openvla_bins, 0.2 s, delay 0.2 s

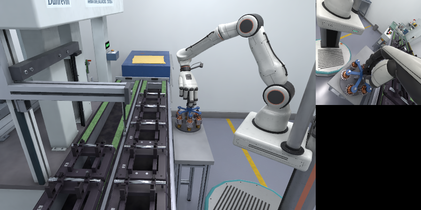R 200 -13 1275, -1 89 45, 13 44 -89, 25, tips 21 43 176, 34 88 178, 9 91 178, -14 59 81, -31 59 73. Base. Camera 1494, 1 -90 -44

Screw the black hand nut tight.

128 128 128 127 174 151 20 129 128 129 128 128 128 128 128 128 128 129 127 128 128 128 128 128 128
